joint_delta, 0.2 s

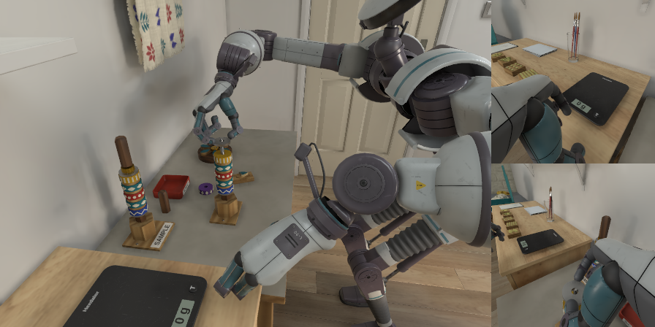R joints 129 31 -87 115 80 -49 66, 623 178 246, -27 42 -87, 83 56 1, 23, tips 25 28 134, 26 87 136, 9 56 79. L joints 97 114 -70 131 60 -45 95, 544 556 183, 37 -33 -87, -66 -75 1, 36, tips 23 -19 141, 23 -97 143, 8 -54 93. Torso joints 334. Camera 516 907 605, 5 -86 -50, -100 -5 -2

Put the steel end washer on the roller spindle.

R491501489504481511507485t500507497i501492497m500500500 L501501502500503499498499t500500500i500499501m500499500 T498
